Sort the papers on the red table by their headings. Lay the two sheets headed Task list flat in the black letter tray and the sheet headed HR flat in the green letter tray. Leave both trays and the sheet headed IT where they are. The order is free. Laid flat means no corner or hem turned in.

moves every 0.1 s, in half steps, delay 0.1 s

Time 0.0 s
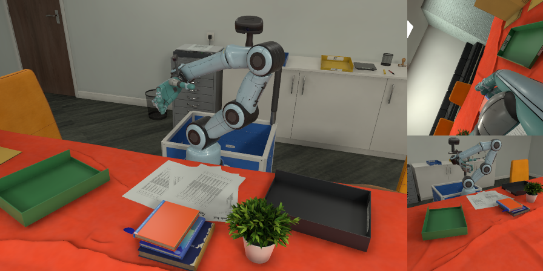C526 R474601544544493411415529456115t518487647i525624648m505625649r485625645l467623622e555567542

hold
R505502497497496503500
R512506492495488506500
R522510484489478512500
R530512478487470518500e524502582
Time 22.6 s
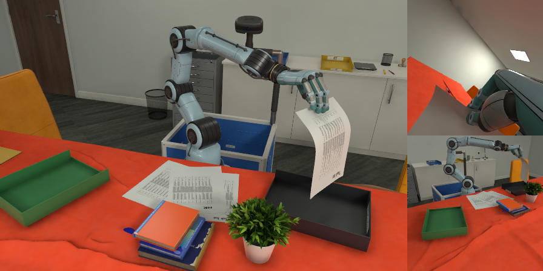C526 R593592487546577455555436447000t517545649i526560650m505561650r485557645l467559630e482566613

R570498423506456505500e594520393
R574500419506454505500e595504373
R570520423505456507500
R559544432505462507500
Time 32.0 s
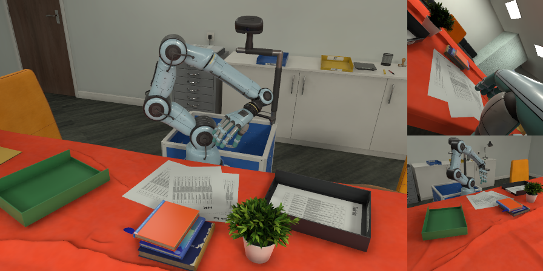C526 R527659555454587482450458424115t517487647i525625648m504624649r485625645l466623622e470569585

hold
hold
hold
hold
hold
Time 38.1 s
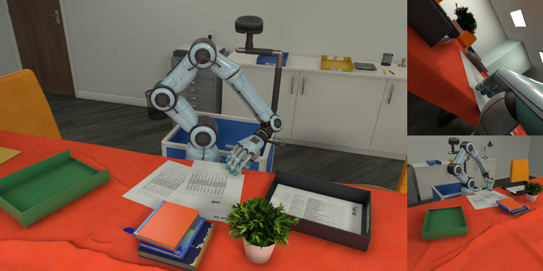C526 R541686545453585478458456421115t517487647i524626648m504624649r485625645l466623622e500572587

R571500510i502498501e557510499
R569500510i501497501e557508499
R560500507i501496501e551508500
R550502507e543508500
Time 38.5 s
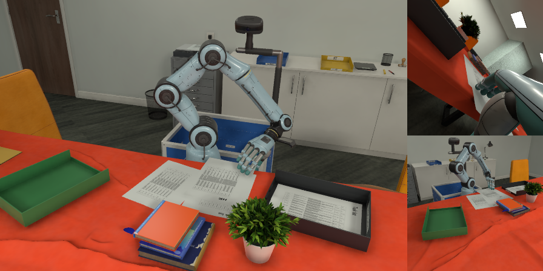C526 R554686547453585477458456421115t517487647i526626648m504624649r485625645l466623622e512574587

R536502505i501496501
R521500503i501496502
R509488502
R500476500i500495502
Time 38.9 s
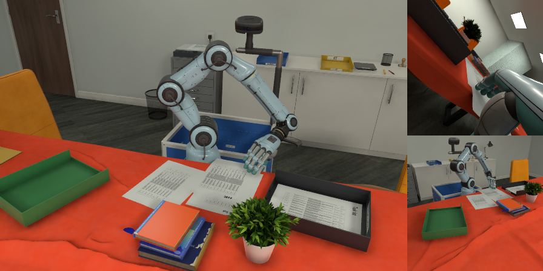C526 R559686547453585477458456421115t517487647i526626648m504624649r485625645l466623622e515575587

R497478500
Ri499501500
Ri499502499
Ri500503499
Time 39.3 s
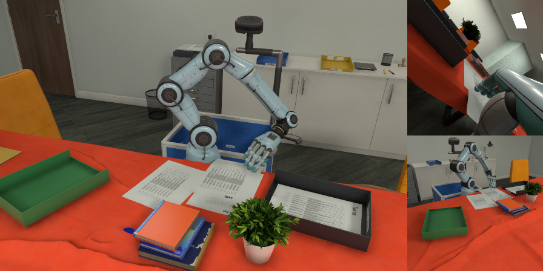C526 R558683547454586478458457420115t517487647i525621649m504624649r485625645l466623622e513573587

R500498500i500503499
hold
hold
R496500502497498500500t500501501i500501500m500499500r500499500l500499500
R493500505494496500500t500504501i500498500l500499501
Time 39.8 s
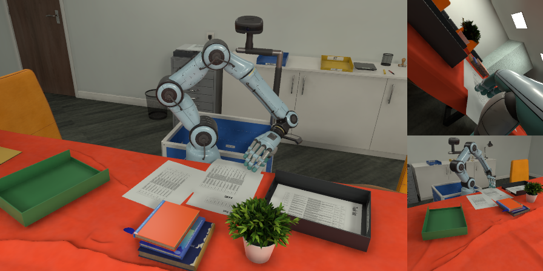C526 R558682547454586478458456420115t517487647i525623649m504624649r485625645l466623623e513573587

R489500506492494501500i500499501m500501500r500496500l500498501
R486500507489492501500t500507502i500499501m501500500r500494500l500496502
R485502508486492501500t501500500i500498500m500499500r500501499l500501500
R484502510484492500500t500502500i500495500m500495500r500499500l501500500
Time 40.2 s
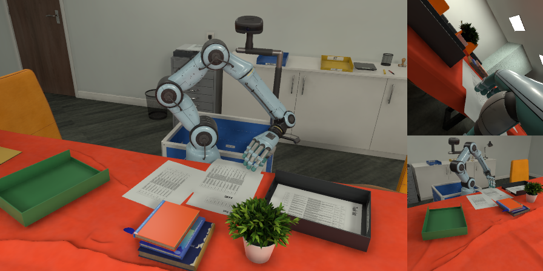C526 R557682548454585473460453421114t517492648i525622649m505624649r485620645l466620624e512573588

R484502510484492500500i500497500r500496500l501497502
R481502510486492501500t500504500i500501498m500495500r500495500l500493503
R482500508486492501500t500504500i500500498m500496500r500496500l500494503
R481500510486492501500t500504500i500496498m500494500r500496500l500499500
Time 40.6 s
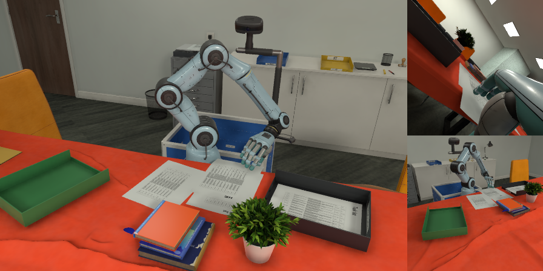C526 R554683549456582463464446424104t518495648i525614651m505619649r485617645l467617626e511574588

R482502508484492500500t500504500i500499499r500495500l500499501
R484502510484490500500t500504500i500498500m500495500r500496500l500498501e490510502
R484502510486492501500t500504500i500496500m500495500r500495500l500495502
R482502508486492501500t500503500m500495500r500495500l500493503
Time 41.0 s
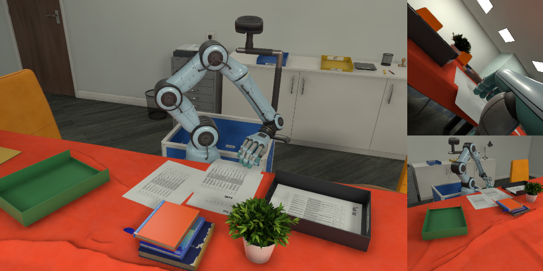C526 R551683550458578454468440427094t518500648i525611649m505612649r485612645l467614627e510575589

R482502508486492501500t500503500i500496500m500495500r500495500l500498501
R482502508486492498500t500504500i500496500m500495500r500495500l500497501
R481502510486492498500i500496500m500495500r500495500l500495501
R482502508486492498500t500504500i500496500m500495500r500495500
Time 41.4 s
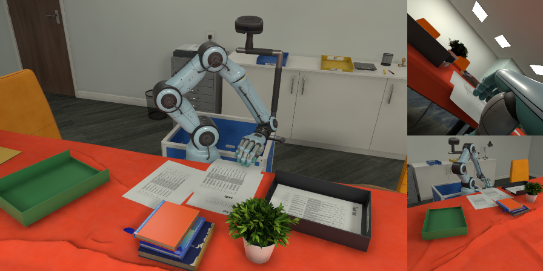C526 R549683551460574446471434431084t518505648i525606649m505606649r485605645l467608629e509576589

R484502510484494500500i500496500m500495500r500495500l500495500
R482502508484494500500t500504500i500496500m500495500r500495500l500495500e515502508
R482502508484494500500t500507500i500496500m500495500r500495500l500496500
R482502508486494498500t500509500i500496500m500495500r500495500l500495500
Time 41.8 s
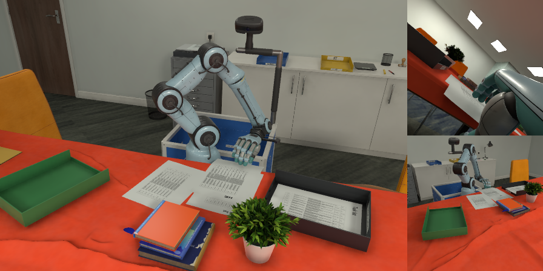C526 R546683552464569437474427436072t518510648i525600649m505599649r485598645l467600630e510577590

R482502508486494498500t500509500i500495500m500495500r500495500l500496500
R482502508486494498500t500503500i500495500m500495500r500495500l500496500e518502513
R485502508487494499500t500503500i500495500m500495500r500496500l500496500e527498515
R486502507487494499500t500503500i500495500m500494500r500495500l500496500e528496517
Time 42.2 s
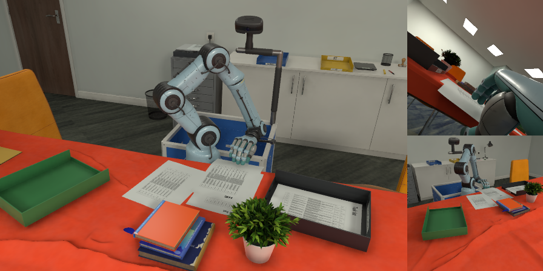C526 R543683553467563430475423442057t518518648i525594649m505592649r485592645l467594630e513578592

R490500505t500504500i500495500m500495500r500496500l500496500
R495498503494498500500t500505500i500495500m500495500r500495500l500495500
R499498502496500502500t500505500i501494500m500496500r500496500l500495500
R499496502496500502500t500505500i501494500m500496500r500495500l500495500
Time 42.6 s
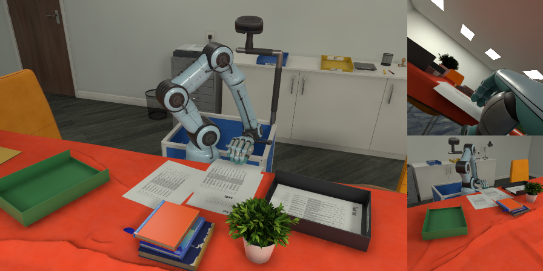C526 R541683554469560426477420445046t518523648i525587649m505585649r485586645l467588630e515578594

R500496500496500502500t500505500i500494500m500496500r500496500l500496500
R500496500t500506500i500495500m500495500r500496500l500496500
R500494500t500506500i500495500m500495500r500496500l500496500
R500490500499500502500t500506500i500495500m500495500r500495500l500495500
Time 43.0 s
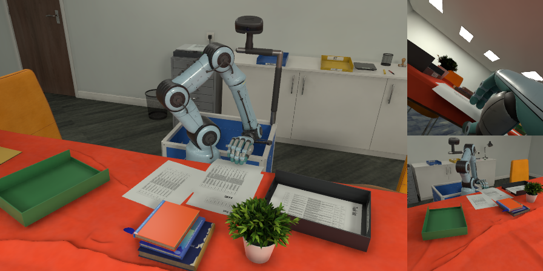C526 R541682554468558425477419447033t518529648i525580649m505580649r485581645l467583630e516578594

R498486499t499506500i500496500m500496500r500496500l501496500
R498484499t500504498i500497499m500498499r500494500l501494500e503486500
R498484496t500501500i500498500m500498500r500499500l500498500
R500482497t500503500i500495500m500496500r500497500l500496500
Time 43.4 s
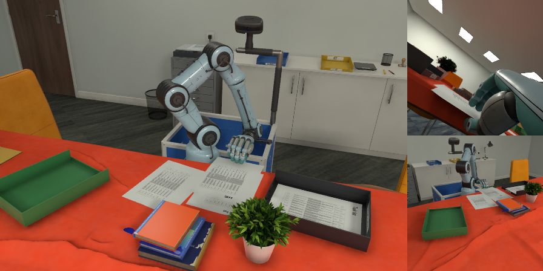C526 R541680554468558425478418447021t518536648i525575649m505575649r485574645l467577630e515576594

R500482497m500495500r500496500l500496500
R498482499t500505500i500494500m500495500r500495500l500494500e500484500
R497484497t500505500i500495500m500495500r500495500l500495500
R500484497t500505500i500495500m500495500r500495500l500495500
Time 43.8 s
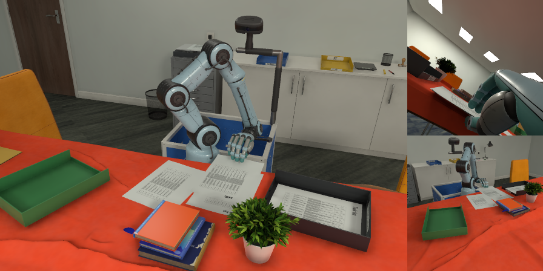C526 R541677553468558425478418447014t518539648i525570649m505570649r485571645l467572630e514574593

R500484497t500505500i500494500m500495500r500494500l500494500
R498486499t500505500i500494500m500495500r500494500l500494500
R498490499t500505500i500494500m500495500r500494500l500494500
Rt500505500i500494499m500495500r500494500l500495500
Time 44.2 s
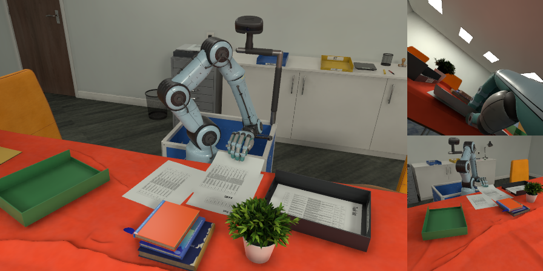C526 R541675553468558425478418447000t518545648i525563650m505564649r485564645l467565630e513572593

Rt500507499m500494499
Rt500504499i499496499m500498499
Rt500508497i499494498m500497498
hold
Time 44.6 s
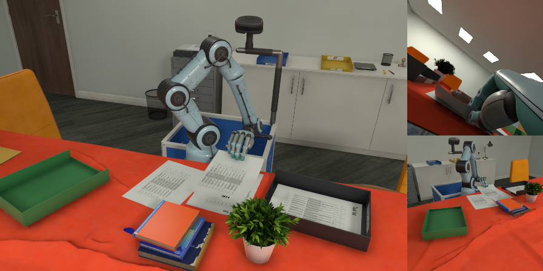C526 R541674553468558425478418447000t518545649i525561650m505561650r485558645l467560630e513572592

R500496500
R500488500t500509498
R498466496504500498500e474474488
R497428492510500495500e437444471
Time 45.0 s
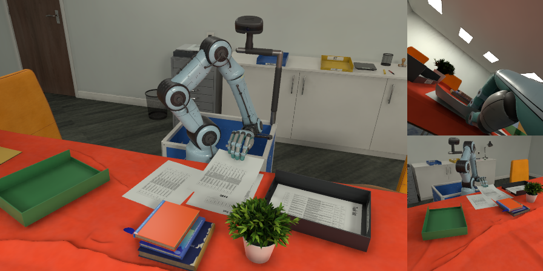C526 R541673553468558425478418447000t518545649i525561650m505561650r485558645l467560630e511570592

R493390486514502493500e389432453
R492368482518500492500
R490358481518500492500
R490356481518500492500
